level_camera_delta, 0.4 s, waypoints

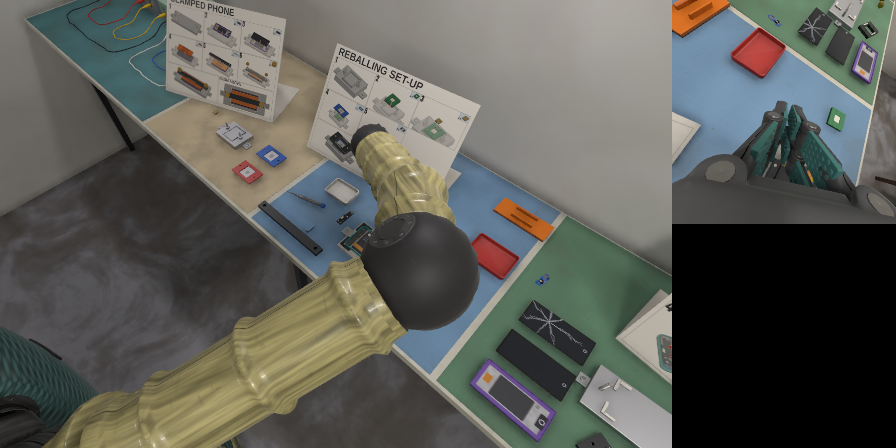R 190 758 531, 53 76 -38, -47 -11 -87, 5. Base. Camera 856, -1 81 58, 100 1 0

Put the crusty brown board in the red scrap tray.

R620492486500474498497 B500500500
